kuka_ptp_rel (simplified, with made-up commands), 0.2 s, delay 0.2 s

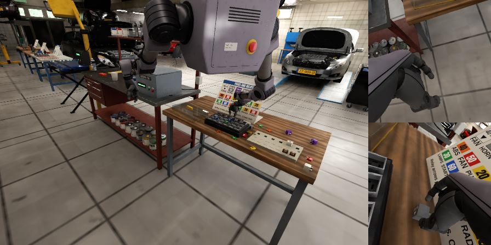R joints 5 30 62 40 -32 -12, 456 -538 38, 2 0 -100, 99 -14 2, 23, tips 15 20 125, 23 73 125, 5 44 74, -11 40 66, -27 38 60. L joints 55 -1 32 6 -90 -46, 598 259 217, -46 34 -82, -51 65 56, 24, tips 15 -20 124, 23 -73 125, 5 -44 74, -11 -40 66, -27 -38 59. Torso joints 664. Base. Camera -567 431 631, 80 -40 -46, -43 -90 4

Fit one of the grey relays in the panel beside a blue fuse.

R: PTP_REL {A1 1.05, A2 -0.45, A3 -2.33, A4 1.22, A5 0.93, A6 -2.15}
R: GRIP(24.1)
L: GRIP(23.6)
